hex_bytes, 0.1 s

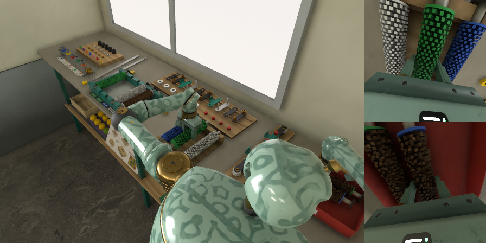R 521 854 596, 0 100 -1, -71 -1 -71, 47. L 21 828 856, 1 100 0, -68 1 73, 47. Base. Camera 888, -1 66 75, 100 2 0

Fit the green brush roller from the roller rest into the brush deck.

800800800800800800BAE7FF7F172D800800800B99800800800
